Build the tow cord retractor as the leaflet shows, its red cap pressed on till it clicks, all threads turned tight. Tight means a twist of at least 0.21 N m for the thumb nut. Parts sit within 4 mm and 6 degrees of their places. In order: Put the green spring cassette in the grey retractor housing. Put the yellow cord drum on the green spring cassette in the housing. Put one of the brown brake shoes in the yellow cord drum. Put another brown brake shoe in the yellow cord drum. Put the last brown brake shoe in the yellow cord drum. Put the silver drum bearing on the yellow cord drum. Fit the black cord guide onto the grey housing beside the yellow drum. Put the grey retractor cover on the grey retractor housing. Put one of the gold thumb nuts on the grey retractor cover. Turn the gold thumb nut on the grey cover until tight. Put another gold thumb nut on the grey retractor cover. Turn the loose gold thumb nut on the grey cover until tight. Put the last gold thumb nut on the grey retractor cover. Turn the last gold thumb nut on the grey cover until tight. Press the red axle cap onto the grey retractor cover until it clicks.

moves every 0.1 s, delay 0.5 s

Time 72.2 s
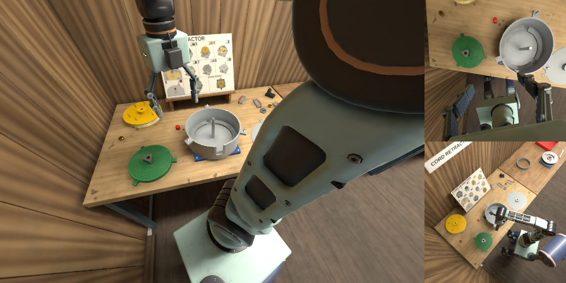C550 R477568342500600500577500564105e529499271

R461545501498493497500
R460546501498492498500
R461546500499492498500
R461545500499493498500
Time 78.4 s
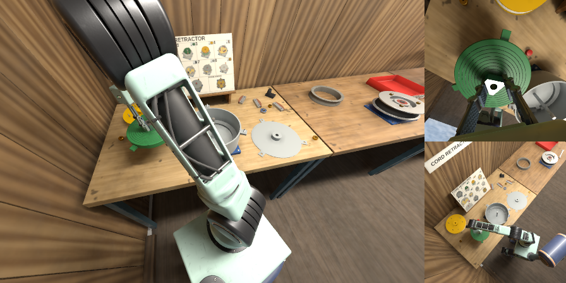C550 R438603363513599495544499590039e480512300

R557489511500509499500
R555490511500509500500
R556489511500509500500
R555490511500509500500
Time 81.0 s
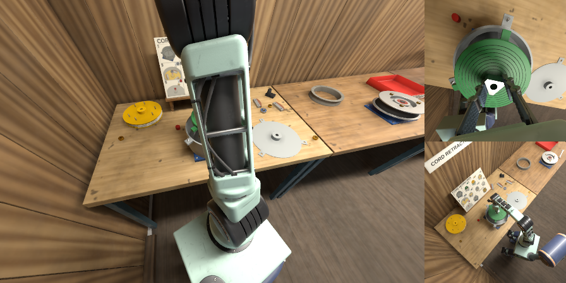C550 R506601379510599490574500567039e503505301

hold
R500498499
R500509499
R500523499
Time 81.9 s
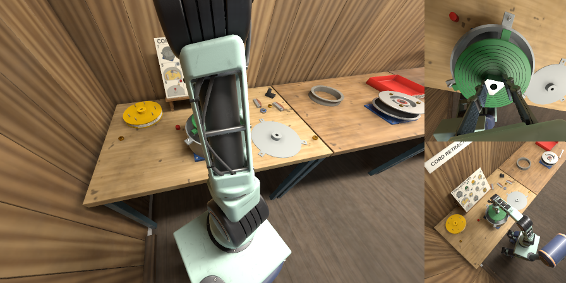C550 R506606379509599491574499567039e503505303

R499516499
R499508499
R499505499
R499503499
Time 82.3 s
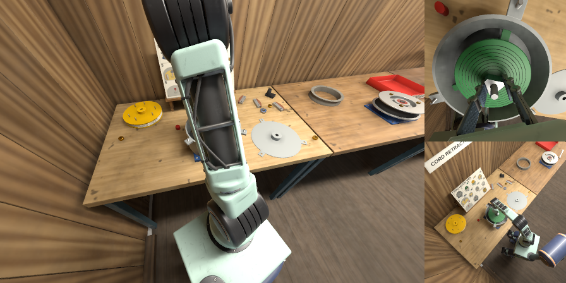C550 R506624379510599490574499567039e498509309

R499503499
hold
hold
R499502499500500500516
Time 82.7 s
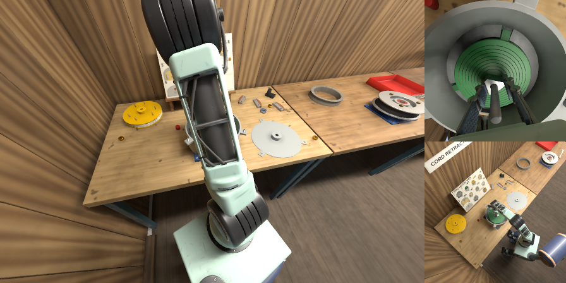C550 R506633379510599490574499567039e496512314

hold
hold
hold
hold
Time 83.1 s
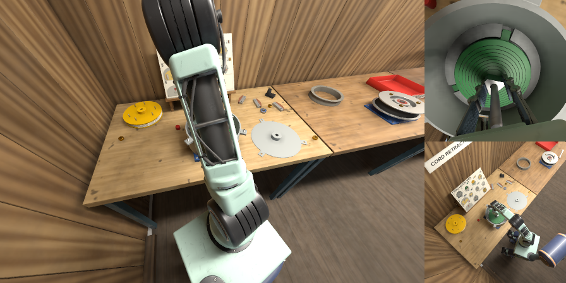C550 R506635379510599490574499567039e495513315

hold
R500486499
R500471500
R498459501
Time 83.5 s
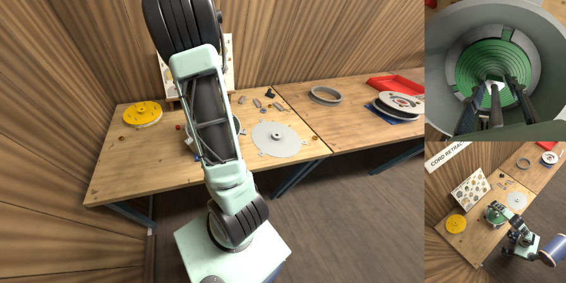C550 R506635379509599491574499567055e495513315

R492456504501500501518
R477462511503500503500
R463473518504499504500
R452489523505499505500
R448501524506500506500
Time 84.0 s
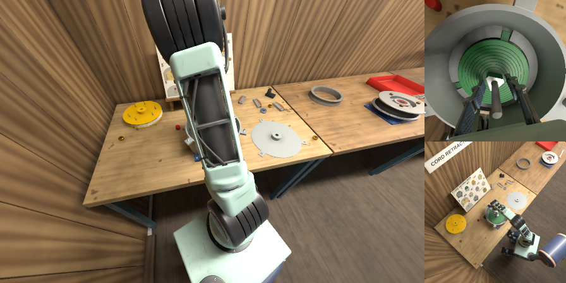C550 R505629379509599491574499567056e497511312

R448506525507500506500e482510510
R447507526507500507500e481511510
R445507526507499507500
R446507526507499507500
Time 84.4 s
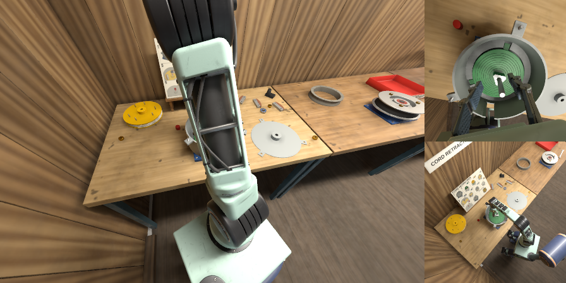C550 R496613384506600495574499568074e498508307

R447506526507500507500
R447506526508500507500
R447507526508500507500
R446507526507500507500
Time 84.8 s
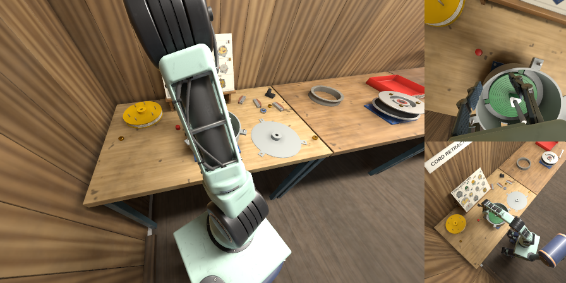C550 R474614394497600504574500568074e491512311

R447507526507499507500
R447506526508499507500
R447506526508500507500
R448506526507500507500
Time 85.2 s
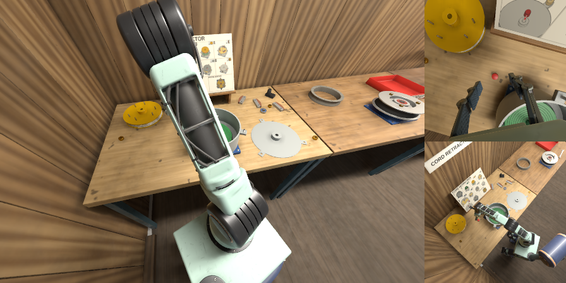C550 R450617405488598513573500568074e484518316

R446507527507500507500
R448508526508500507500
R454512522507500506500
R462515518506499505500
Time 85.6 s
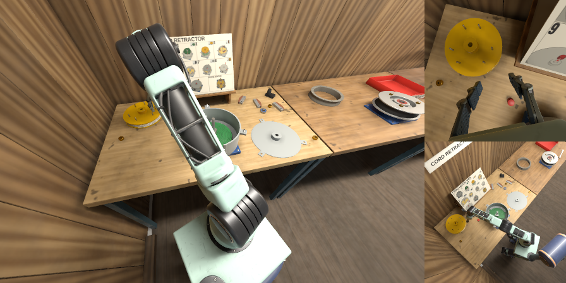C550 R427620416478595523573500569074e476528323

R478514511
R493509505502500502500
hold
R501502501
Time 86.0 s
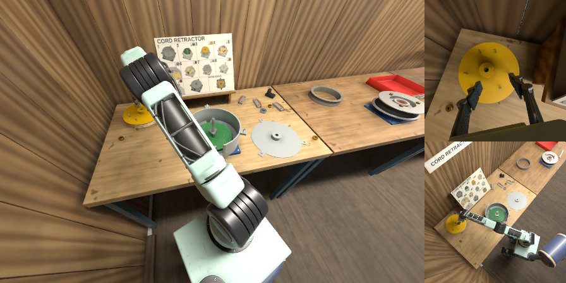C550 R404622426470590531573500569074e468542329

hold
hold
R500501500
hold
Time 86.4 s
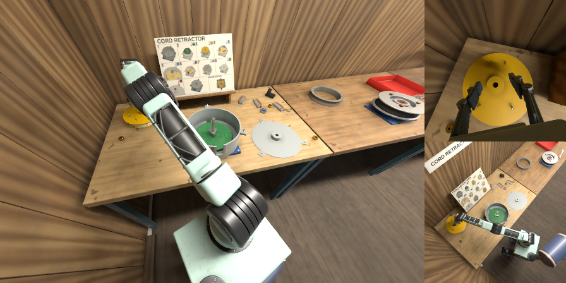C550 R394628431466587536572500569074e464552333

hold
hold
R501500500
R501500501
hold
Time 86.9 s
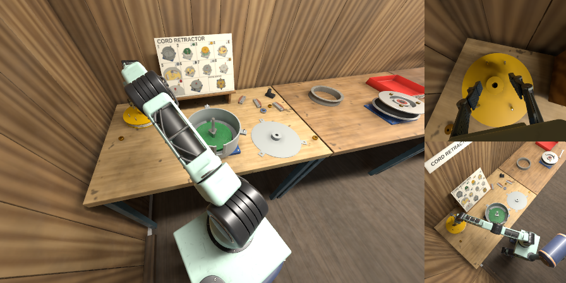C550 R394628431465587536572500569074e464551333

hold
hold
R498508496
R497516494
R497520495
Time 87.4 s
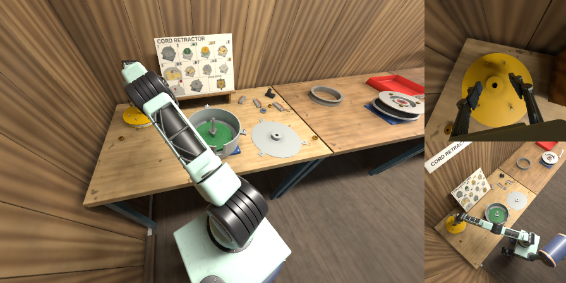C550 R394628432465587536572500569074e464551333

R499518498e495506500
R500516499499500501500e496507500
R500511500e498505501
R500506500500500500500e500502501
R500502500
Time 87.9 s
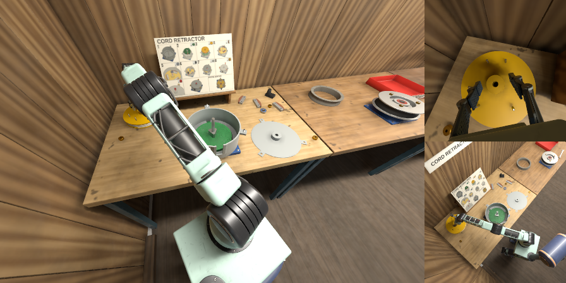C550 R393632430466587536572500569074e464551333

hold
R500500500500500500467
R500500500
hold
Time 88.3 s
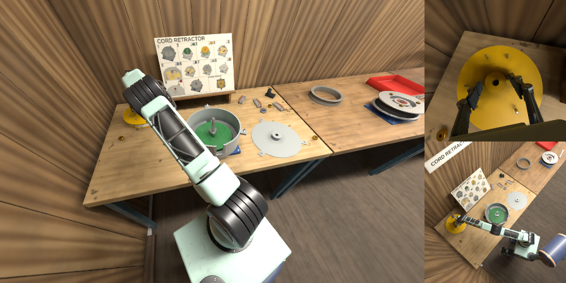C550 R393638430465587535572501569074e462554332

hold
hold
hold
hold
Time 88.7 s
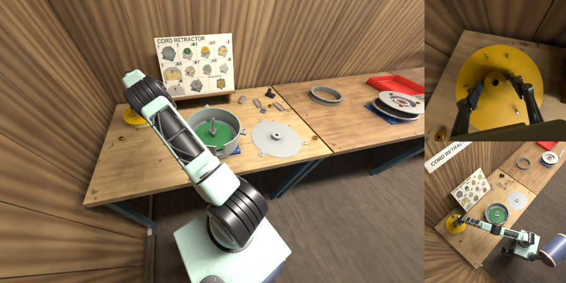C550 R393639430465587536572501569073e462554333

hold
R500485499
R501469496500502500500
R505455485501508501500
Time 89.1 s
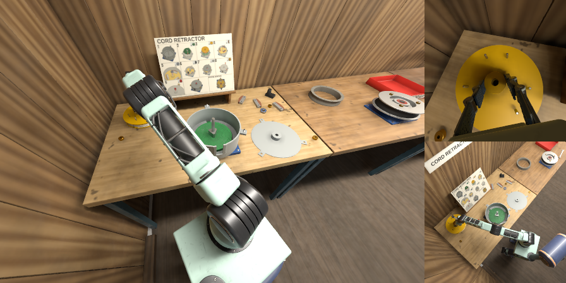C550 R393639430465587536572500569053e462554333

R510454469501514501500
R514465455500520500500
R518476448500525500500
R524482446500529500500
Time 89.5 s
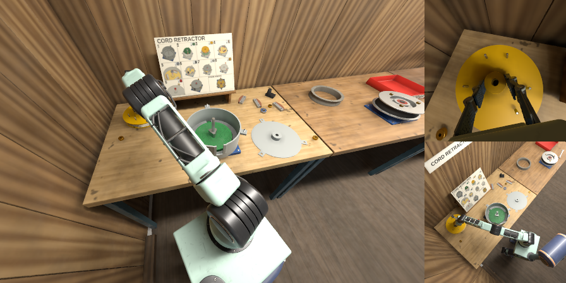C550 R394637429466587535572501569053e463553332

R530480450500531500500e486482436
R538479458499534500500
R546478465500536500500
R552478475500537499500
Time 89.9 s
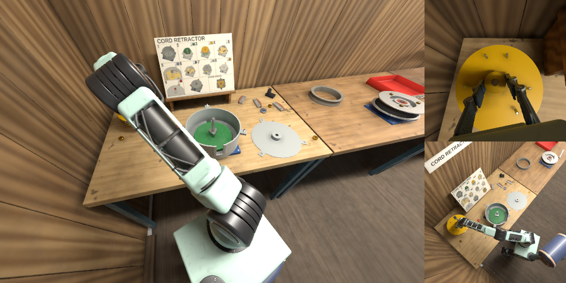C550 R398621415475587543587501549053e461537316

R557477482500538499500
R558478489501537499500
R561478493501537499500
R560479496500535499500e494507506
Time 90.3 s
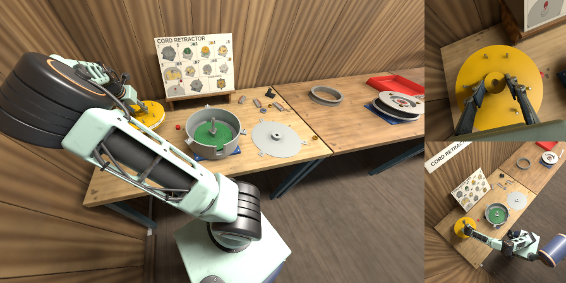C550 R412614395498587549600501502053e455528289

R560479498500535499500
R559479499501535499500
R560479498501535499500
R560479498501535499500
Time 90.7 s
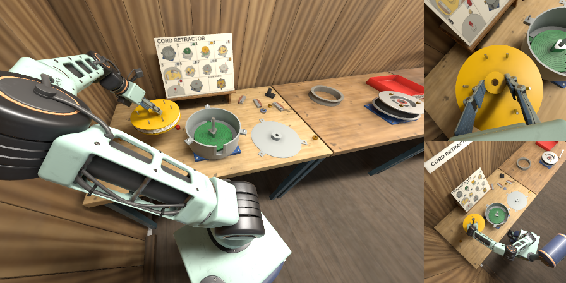C550 R436605388525587542586500449053e453528279

R557481498501534499500
R548490499500529499500
R536500499500521499500
R520502498500511499500
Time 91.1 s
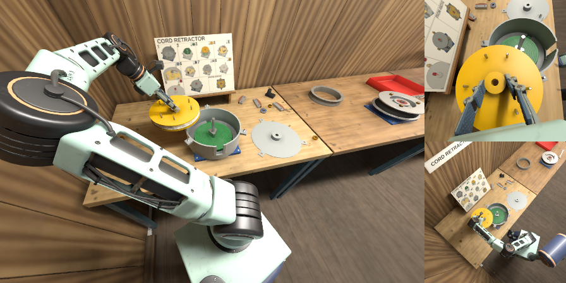C550 R462598387543587523547500412053e452531284

R508499497
hold
hold
hold
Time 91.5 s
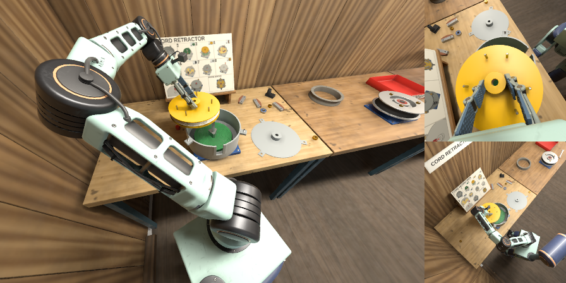C550 R484593386549587500502499400053e454533297

hold
R510498495
R521498490
R529498485
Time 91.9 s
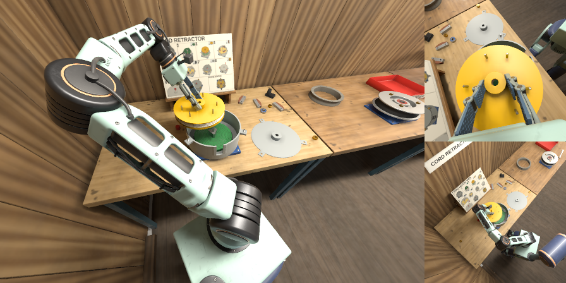C550 R488594386550587497496499400053e454533300

R531499485e503491487
R526506487
R517514491
R507521496500500499500
R501522499
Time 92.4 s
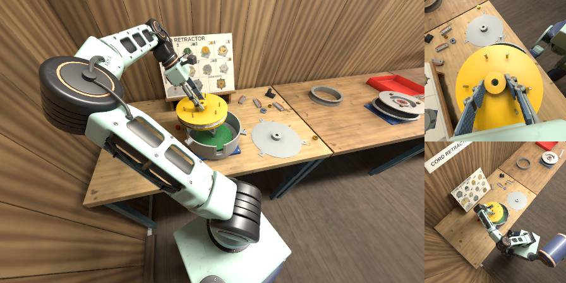C550 R493594384550587498496499400053e455531298

R499515500
R499507500
R500503499
R499502499
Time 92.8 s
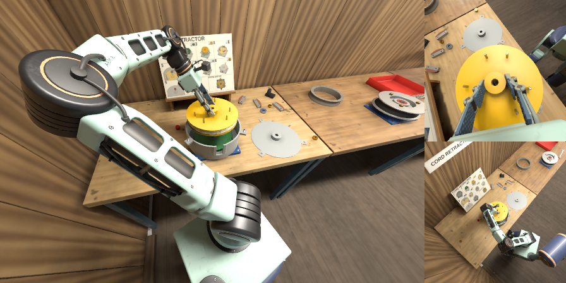C550 R504598379549587498496500400053e456529294

R499501500
hold
hold
hold
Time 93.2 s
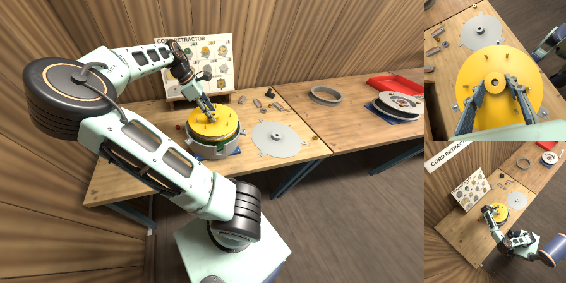C550 R504605379550587498496500400053e454531295

hold
hold
R500496499
hold
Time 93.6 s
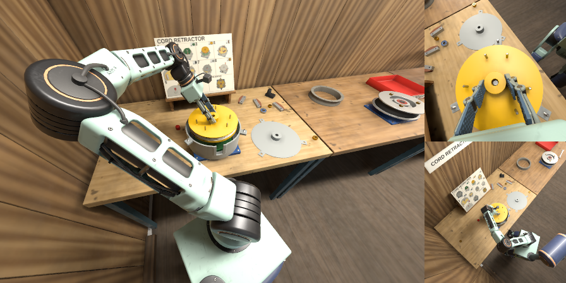C550 R504607379550587498496500400053e454532295

R499497499
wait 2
R499514499
R499528499
R499527499500501500500
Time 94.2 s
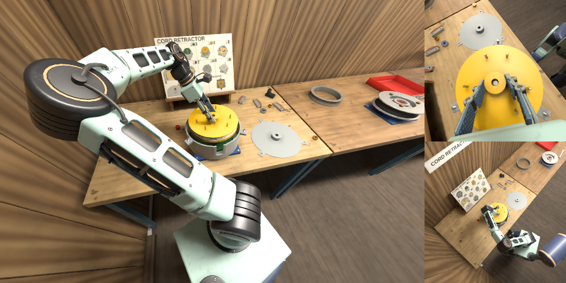C550 R504606379550587498496500400053e454531295

R499517498
R500510498
R499506499
R499504499
R499503499
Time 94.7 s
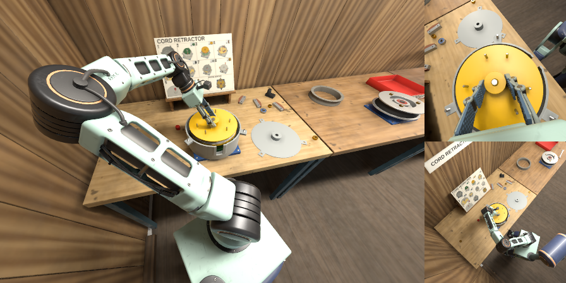C550 R504615379550586498496500400053e452534296

R499501499
hold
hold
hold
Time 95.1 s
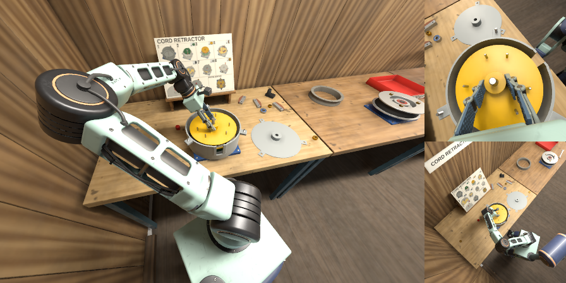C550 R504620379550587498495500400053e451536297

R499501499
R499504499
R499506499
R500506499
R500506499
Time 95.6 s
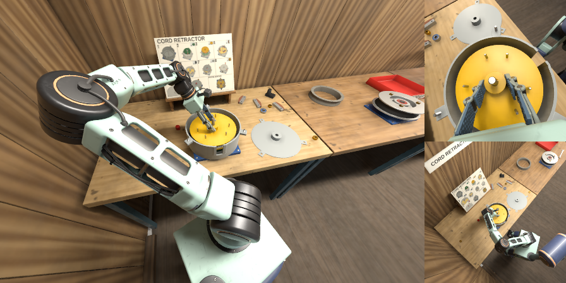C550 R504621379550587498495501400053e451536297

R499506499
hold
hold
hold
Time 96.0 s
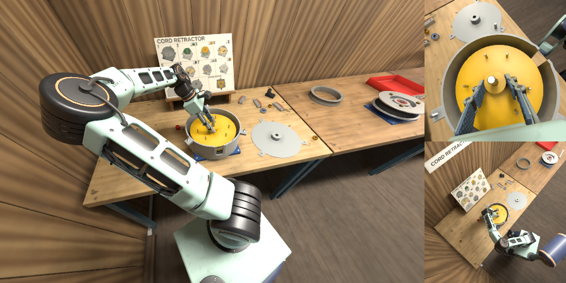C550 R504623379550587498495501400053e450537298

R500501499499500500515
hold
hold
hold
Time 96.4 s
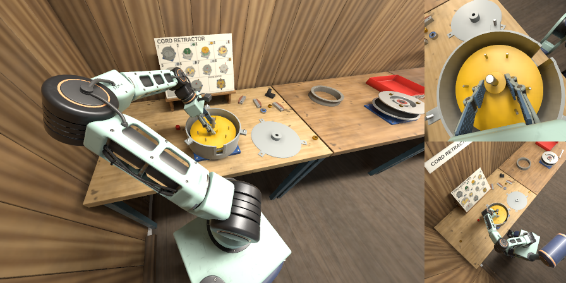C550 R504626379550587499495501400053e449538299

hold
R500500500
hold
hold
hold
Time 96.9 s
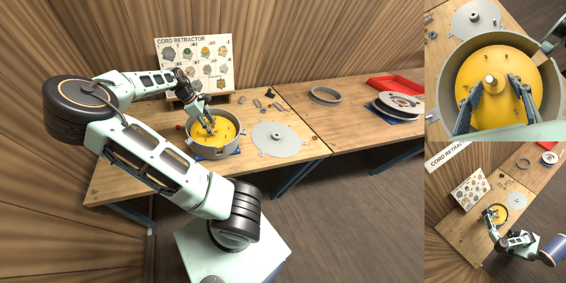C550 R504626379550587498495500400068e449539299

hold
R500501500
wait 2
R500491500
R500481500
R501471500
R501465501
R500463501e507489492
R500466500500500500500e506491493
R500478500
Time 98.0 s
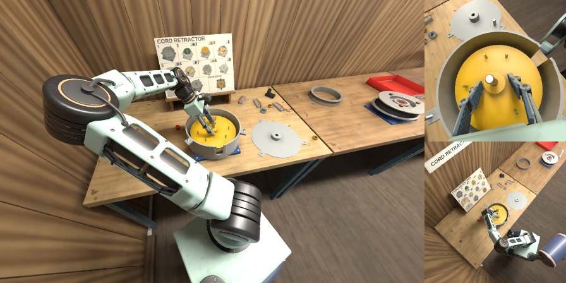C550 R504625379550587498495500400068e450538299

R501492500
hold
hold
hold
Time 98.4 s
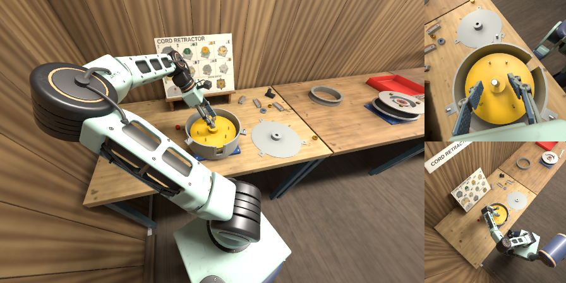C550 R504611379550587498495500400068e453533296

B500498499
B500494496
B500489493
B501485490
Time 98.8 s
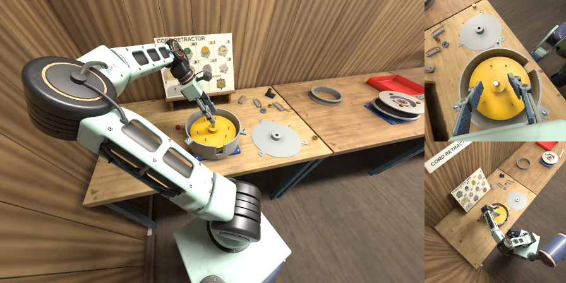C550 R504605379550587498496500400068e454531295

B501481487
B501477484
B500474482
B500471480
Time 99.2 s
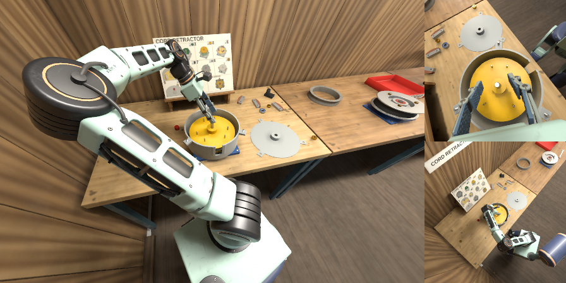C550 R504605379550587498495500400068e454531294

B500468479
B501466477
B501464476
B501463475
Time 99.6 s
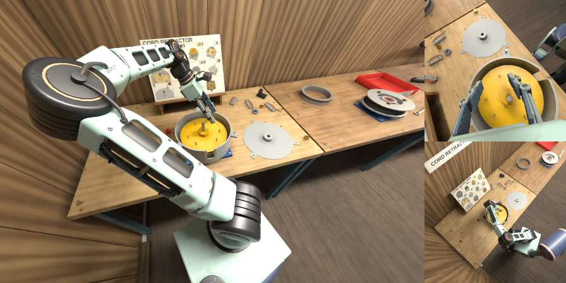C550 R504605379550587498495500400068e453531294

B500462474
B500462474
B500462474
B501463475
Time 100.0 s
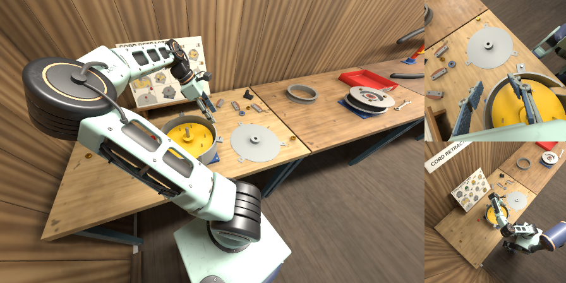C550 R504605379550587498495500400068e452531293

B501465476
B501466477
B500468478
B500471480
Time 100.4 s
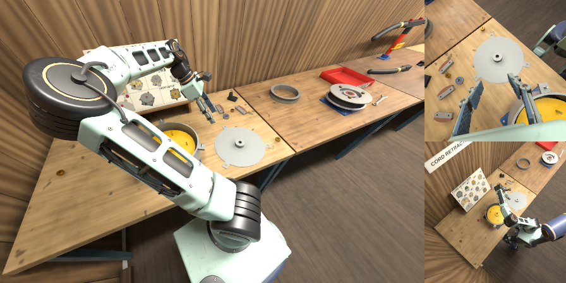C550 R504605379550587498495500400068e452531293

B500475483
B501478485
B501481487
B501485490
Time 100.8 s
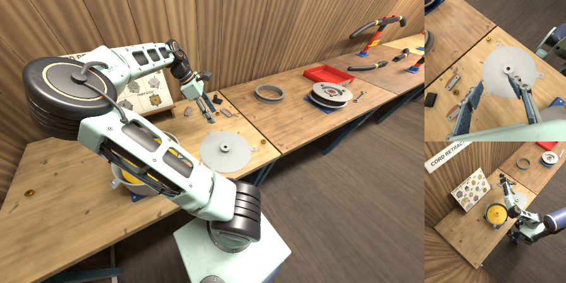C550 R504605379550587498495500400068e452531293

B500489493
B500494496
hold
hold
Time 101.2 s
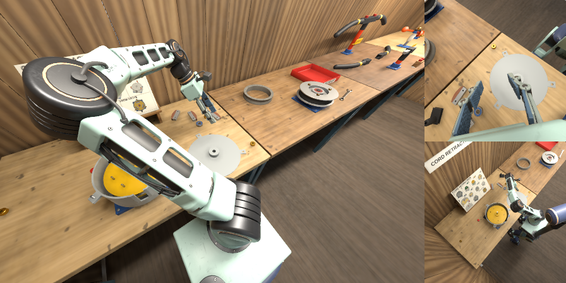C550 R504605379550587498495500400068e453531294

hold
hold
R499508513499494504540
R498517527497487508540
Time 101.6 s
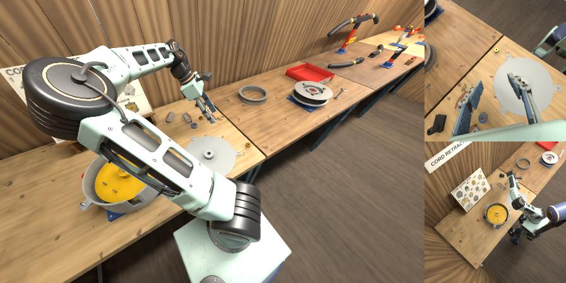C550 R504605379550587498495500400068e454531295

R498526540495482512539
R496530548495478515500
R496532552495476517500
R496532552496476517500
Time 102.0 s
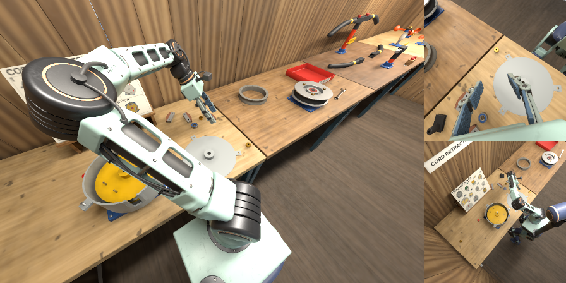C550 R504605379549587498497500400069e454531295

R496532552496476517500
R496532550496476516500
R497533544497479514500e531529547
R497533536498483512500e527531539
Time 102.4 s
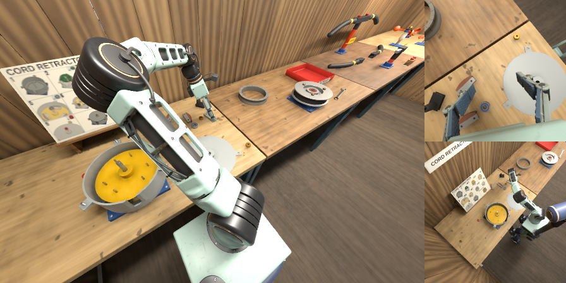C550 R503617397532595502525494403110e463529309

R498524521499491508500
R500512507500497503500
R499504500
hold
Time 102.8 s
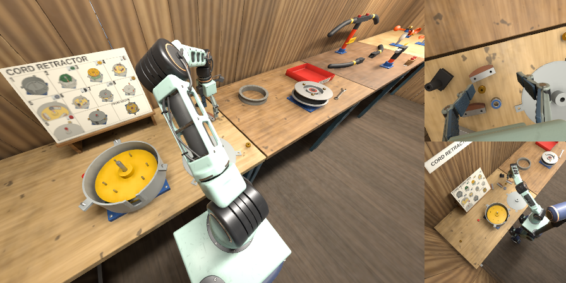C550 R501631418509600501558496418110e478535332

R500501500
hold
hold
R498507501
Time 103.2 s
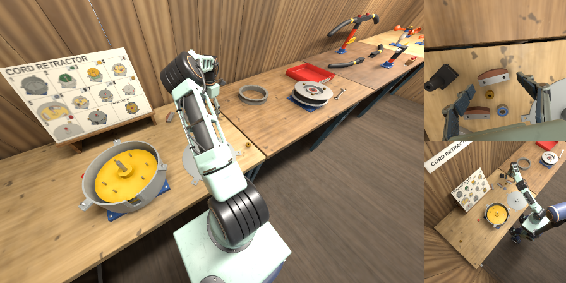C550 R500639426500600499567499426110e486545343

R497514502500501500500
R498516502
R499512501
R499510500
R500509500
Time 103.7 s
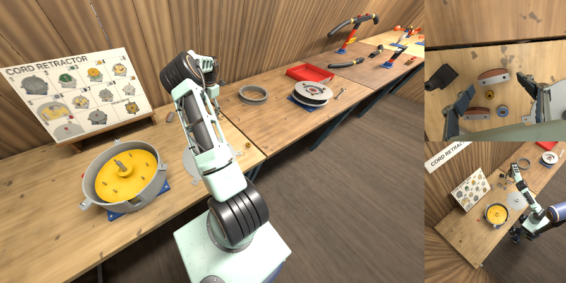C550 R500640426500600500567500426110e486545343

R500506500
R500502500
hold
R500500500500500500467
